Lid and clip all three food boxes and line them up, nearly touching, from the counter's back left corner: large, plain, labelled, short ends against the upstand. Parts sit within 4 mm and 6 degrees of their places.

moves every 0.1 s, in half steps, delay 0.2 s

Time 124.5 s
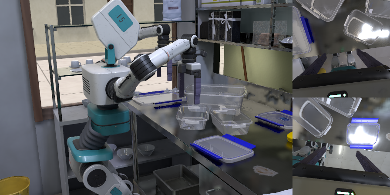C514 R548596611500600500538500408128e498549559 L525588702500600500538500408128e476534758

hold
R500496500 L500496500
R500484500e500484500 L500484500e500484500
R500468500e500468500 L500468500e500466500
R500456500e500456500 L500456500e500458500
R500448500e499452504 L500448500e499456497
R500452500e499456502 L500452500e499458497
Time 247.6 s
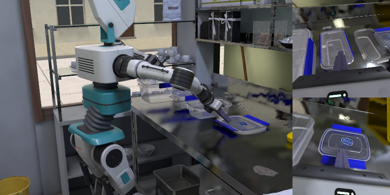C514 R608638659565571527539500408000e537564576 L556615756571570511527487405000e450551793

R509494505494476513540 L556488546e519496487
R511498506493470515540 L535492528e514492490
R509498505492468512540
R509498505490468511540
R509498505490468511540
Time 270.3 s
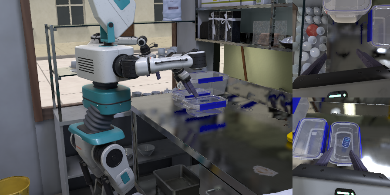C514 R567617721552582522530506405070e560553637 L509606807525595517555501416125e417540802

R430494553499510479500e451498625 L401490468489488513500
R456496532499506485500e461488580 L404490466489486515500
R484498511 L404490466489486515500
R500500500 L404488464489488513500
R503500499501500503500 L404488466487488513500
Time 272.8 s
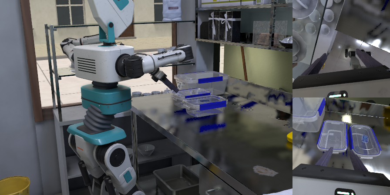C514 R543615745567571522531500405070e551551679 L443601790499600500580501440125e370548793

B500500507
B500500505
hold
hold
hold
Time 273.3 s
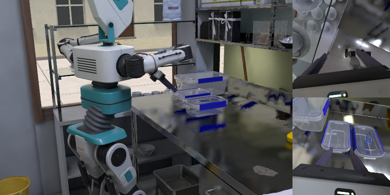C514 R541615748567571524534500406070e550551683 L439601790499600500582501442125e366548791

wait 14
R497500503
R483500520500494500500
R472502533498490499500
R479500525500492500500
hold
R500500500
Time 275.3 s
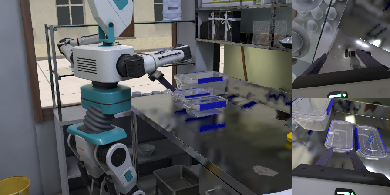C514 R538615752566571526537500407070e548552686 L439601790499600500582501442125e366548791

hold
R499506502
R501530503
R503556503498500499500
R509560505e496528507
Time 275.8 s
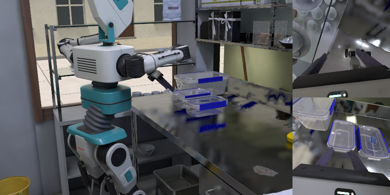C514 R537616753565571527538500408070e548552686 L439601790499600500582501442125e366548791

R516546508e503518499
R520526509e506510494
R527512509e507502492
R544504519e511500487
R564500529500502500500e511498487
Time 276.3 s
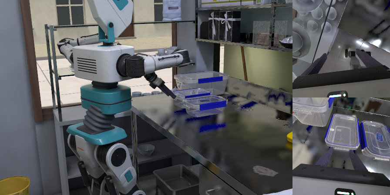C514 R540628755566571527538500408070e548558687 L439600790499600500582501442125e366548791

R579498534e511498487
R587498537e511500487
R591500538502500501500e511504487
R593500539e508504490
R593500539e504506495
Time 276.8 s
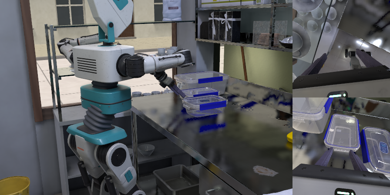C514 R558628762566571526537499407070e550558684 L439601790499600500582501442125e366548791

R589500536e500508500
R582498533501498498500e497506503
R568498529501496498500e496504507
R541498518e497502501
Re500500500
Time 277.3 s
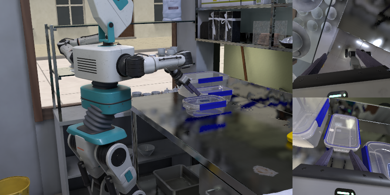C514 R582629772566571526537499407070e551560684 L439601790499600500582501442125e366548791

hold
R500500500
R506500502
R526500511
R548500520
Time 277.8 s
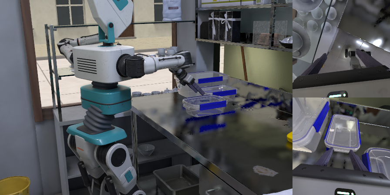C514 R588628774566570527538499408070e550560684 L439601790499600500582501442125e366548791

R559500526
R557500525
R542500520
R525500513
R518500510
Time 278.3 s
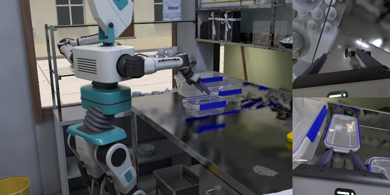C514 R600628779566571526538499408070e547564688 L439601790499600500582501442125e366548791

R516498508
R509500503
hold
hold
hold
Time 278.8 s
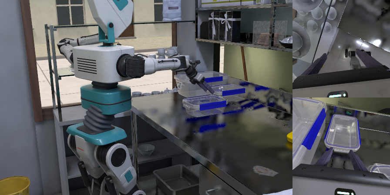C514 R605628781566571527538499408070e544566691 L439601790499600500582501442125e366548791

R491498497
R479494493
R468482487
R463470479499500502500e525464475
R457470457498500508500
